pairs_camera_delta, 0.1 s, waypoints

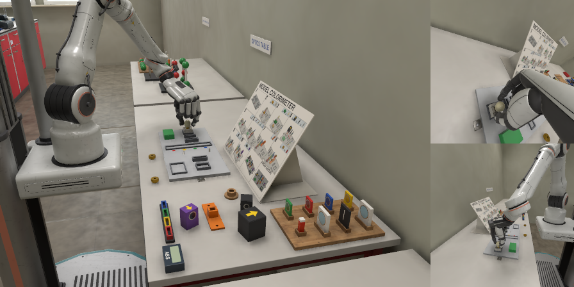R -119 -94 1549, 1 92 40, 85 20 -48, 15, tips 17 40 177, 28 91 178, 9 63 99, -14 59 88, -31 58 79. Base. Camera 592, -1 -92 -40

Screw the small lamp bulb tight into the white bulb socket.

position x=+0 y=+0 z=-1 rotation rx=-0.2 ry=+0.2 rz=+0.2 grip=-7 thumb thumb_x=-12 thumb_y=+6 thumb_z=+0 index index_x=+10 index_y=-5 index_z=+0 middle middle_x=+0 middle_y=+0 middle_z=-1 ring ring_x=+0 ring_y=+0 ring_z=+0 little little_x=+0 little_y=+0 little_z=-1 | base forward=+0 left=+0 turn_left=+0.0
